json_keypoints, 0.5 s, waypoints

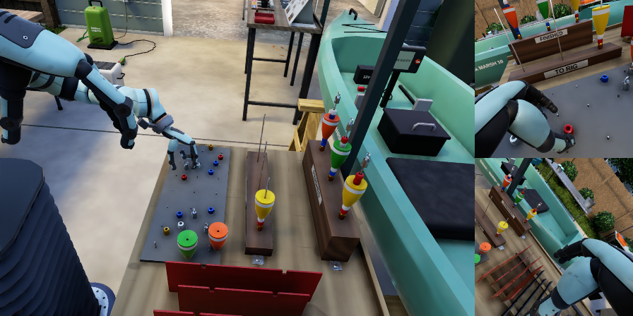R 408 -228 446, 0 0 -100, 100 0 0, 81, tips 13 -10 103, 18 89 104, 3 90 105. L 498 188 42, 0 -50 -87, -100 0 0, 25, tips 13 -13 104, 12 -64 105, 5 -36 62. Base. Camera 515 -477 616, 15 76 -63, 99 -14 7
{"right": {"points": [408.2, -228.2, 566.2, 357.6, -228.1, 446.3, 458.2, -228.0, 446.0], "thumb": [12.6, -10.3, 103.3], "index": [17.8, 89.0, 104.3], "middle": [3.4, 89.6, 105.3]}, "left": {"points": [497.6, 247.9, 146.3, 475.1, 187.7, 42.5, 519.9, 187.7, 42.4], "thumb": [12.7, -12.8, 104.5], "index": [12.3, -64.1, 105.2], "middle": [5.2, -36.5, 62.1]}, "base": [0.0, 0.0, 0.000]}

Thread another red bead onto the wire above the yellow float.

{"right": {"points": [407.6, -228.5, 566.3, 357.1, -228.3, 446.4, 457.7, -228.2, 446.2]}, "left": {"points": [498.6, 239.4, 118.7, 482.7, 179.3, 14.7, 516.2, 179.6, 14.7], "thumb": [12.8, -20.2, 104.5], "index": [12.4, -54.8, 105.3], "middle": [5.3, -36.5, 62.0]}, "base": [-0.1, -0.8, 0.000]}
